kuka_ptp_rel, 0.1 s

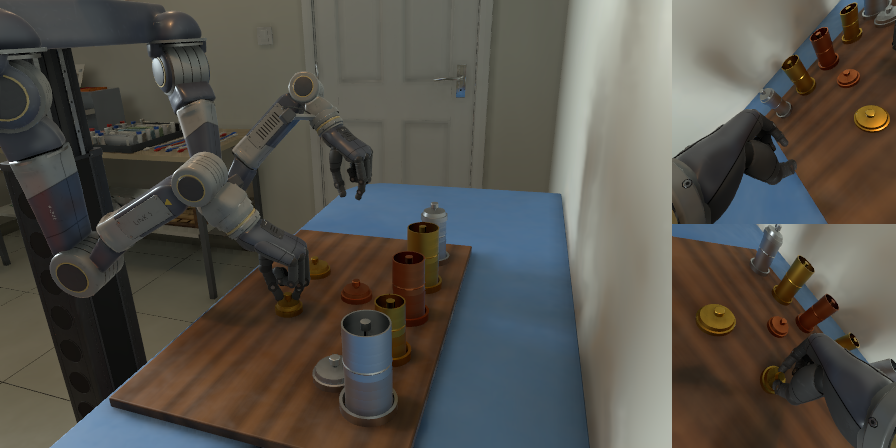R joints -42 12 35 110 1 -84 -13, 461 -101 51, 0 0 -100, 94 34 0, 4, tips 15 33 124, 15 60 126, 6 43 74, -10 40 66, -22 39 59. L joints -29 30 43 114 -2 -104 -32, 474 197 134, 0 0 -100, -96 26 0, 13, tips 15 -27 125, 15 -66 126, 7 -44 74, -10 -40 66, -21 -39 60. Torso joints 570. Base. Camera 815 -764 458, -34 87 -36, 94 35 -5

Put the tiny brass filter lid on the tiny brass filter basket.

R: PTP_REL {A1 0.04, A2 0.07, A3 0.01, A4 0.03, A5 0.00, A6 -0.10, A7 -0.05}
R: GRIP(0.6)
R: SET_index({index_x 0.5, index_y -1.6, index_z -0.8})
R: SET_ring({ring_x 0.0, ring_y 0.0, ring_z -1.0})
L: PTP_REL {A1 -0.63, A2 0.89, A3 -0.02, A4 -0.14, A5 -0.85, A6 -0.42, A7 0.00}
L: GRIP(13.5)
